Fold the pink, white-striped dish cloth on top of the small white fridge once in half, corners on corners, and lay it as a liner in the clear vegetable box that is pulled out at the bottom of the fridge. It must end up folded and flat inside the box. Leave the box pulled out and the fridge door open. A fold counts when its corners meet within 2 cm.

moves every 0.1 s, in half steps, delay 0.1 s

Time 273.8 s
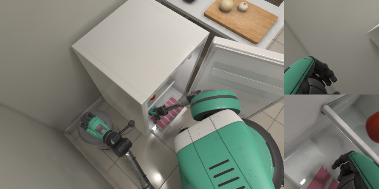C566 R508876360517598486418522553047t515504624i515589625m506544574r490540566l479539560e568753349 L431707308442570542557572459020t515471625i521436625m504436625r488435622l472432609e515730215

R492526485
R496518489500498500500
R499512492
R500508497
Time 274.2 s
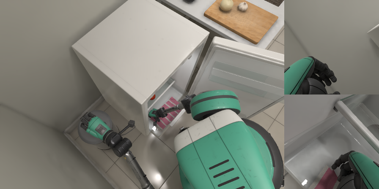C566 R507881357518597486416522549047t515504624i515589625m506544574r490540566l479539560e560755344 L431707308442570542557572459020t515471625i521436625m504436625r488435622l472432609e515730215

R500506500
hold
R500502494i501501501
R496502489i501502501
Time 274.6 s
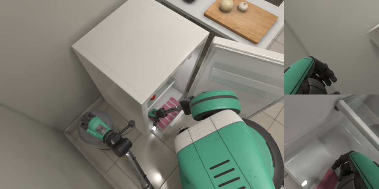C566 R507882357517598487416521549046t515504624i515587625m506544574r490540566l479539560e557755342 L431707308442570542557572459020t515471625i521436625m504436625r488435622l472432609e515730215

R492502485
R490502484i501503500
R493500489
R498496496i502504500
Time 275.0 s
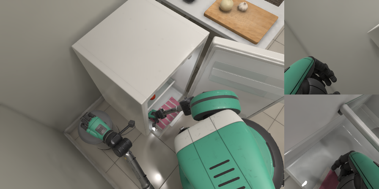C566 R505881355517598487416521549047t515504624i514588626m506544574r490540566l479539560e557755341 L431707308442570542557572459020t515471625i521436625m504436625r488435622l472432609e515730215

R498486509
R495478515i500501500
R498482511i499499500
Ri499498500
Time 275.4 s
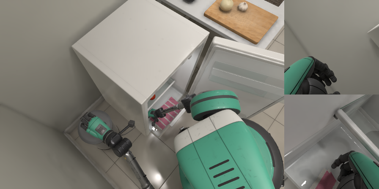C566 R504878357517598487416522549048t515504624i516591626m506544574r490540566l479539560e560755345 L431707308442570542557572459020t515471625i521436625m504436625r488435622l472432609e515730215

hold
hold
hold
R518484507502502504500e538494517
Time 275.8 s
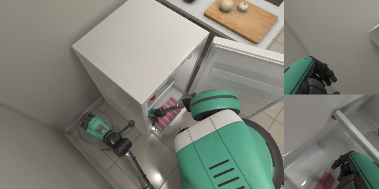C566 R504878357518598486416522549047t515504624i515589626m506544574r490540566l479539560e561754346 L431707308442570542557572459020t515471625i521436625m504436625r488435622l472432609e515730215

R535468514505506507500e579490525
R550460524511510509500e596488517
R555462531512512510500e594488501
R549470532509510508500e572488496
